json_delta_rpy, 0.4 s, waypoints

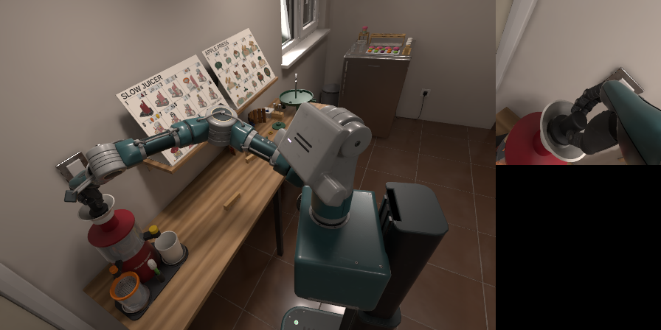R 720 -11 1156, 22 -3 -98, 97 -8 22, 25, tips 15 28 125, 23 68 125, 6 68 125, -10 43 55, -22 42 51. Base. Camera 89 354 1661, 26 -73 -63, -96 -24 -12

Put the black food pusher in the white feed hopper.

{"arm": {"position": {"x": 0.2, "y": 0.5, "z": -10.3}, "grip": 0.11, "thumb": {"thumb_x": 1.1, "thumb_y": 17.1, "thumb_z": -4.5}, "index": {"index_x": -1.2, "index_y": -8.9, "index_z": -2.1}, "middle": {"middle_x": -0.3, "middle_y": -6.7, "middle_z": -2.2}, "ring": {"ring_x": -0.1, "ring_y": 0.3, "ring_z": -0.3}, "little": {"little_x": 0.4, "little_y": 0.0, "little_z": 0.1}}}
